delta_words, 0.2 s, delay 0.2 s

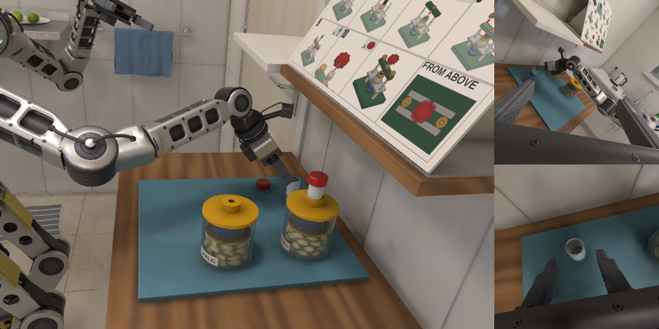R 126 422 810, 61 78 14, 23 0 -97, 52. L -282 165 1097, 69 11 -71, -62 -43 -66, 110. Base. Camera 516, 5 45 89, 99 -10 0

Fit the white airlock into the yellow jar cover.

R right 24 down 31 away 6 B500500500
